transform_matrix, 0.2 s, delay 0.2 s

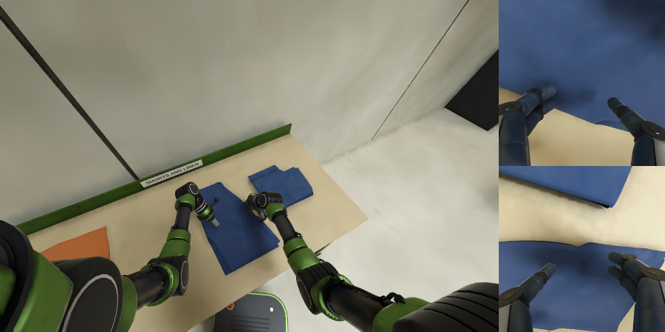R 524 9 889, -1 0 -100, -58 -81 0, 76, tips 0 -47 146, 12 46 147, -12 46 147. L 473 218 887, 9 -11 -99, -63 -78 3, 76, tips 0 47 146, 12 -46 146, -12 -46 147. Base. Head 4 53. Camera 108 7 1837, 60 5 -80, 8 -100 0
right matrix: 0.814 -0.580 -0.011 0.524 -0.580 -0.815 0.004 0.009 -0.011 0.003 -1.000 0.889; gripper: 0.076; thumb: 0.000 -0.047 0.146; index: 0.012 0.046 0.147; middle: -0.012 0.046 0.147
left matrix: 0.771 -0.631 0.089 0.473 -0.622 -0.775 -0.108 0.218 0.137 0.028 -0.990 0.887; gripper: 0.076; thumb: 0.000 0.047 0.146; index: 0.012 -0.046 0.146; middle: -0.012 -0.046 0.147
base: 0.000 0.000 0.000
head: 0.077 0.921

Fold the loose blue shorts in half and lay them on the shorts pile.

right matrix: 0.642 -0.766 -0.032 0.534 -0.765 -0.643 0.037 0.038 -0.049 0.001 -0.999 0.871; gripper: 0.077; thumb: 0.000 -0.048 0.145; index: 0.012 0.047 0.146; middle: -0.012 0.047 0.147
left matrix: 0.588 -0.807 0.047 0.434 -0.804 -0.590 -0.068 0.215 0.083 0.003 -0.997 0.870; thumb: 0.000 0.047 0.145; middle: -0.012 -0.047 0.147
